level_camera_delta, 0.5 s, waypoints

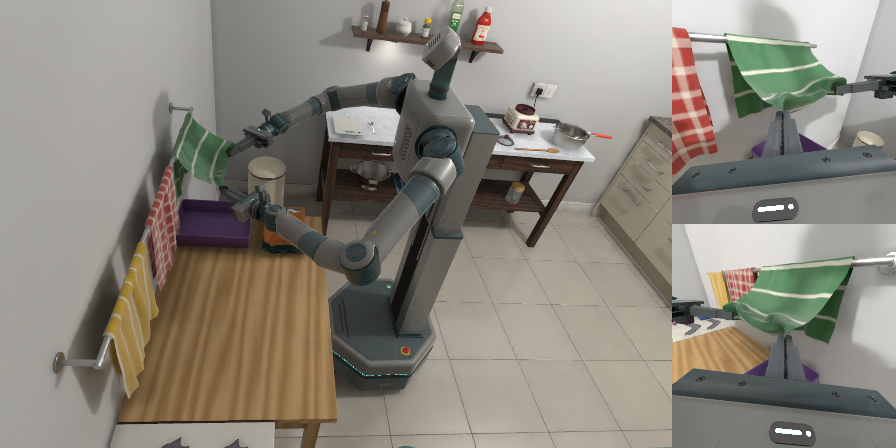R -279 942 1463, -63 15 -76, -74 16 65, 2. L -259 943 1226, -75 15 65, 63 -15 76, 2. Base. Camera 1238, 9 65 76, 99 -13 0

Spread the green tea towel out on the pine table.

R546419506500500499499 L546418505500501499499 B500500500
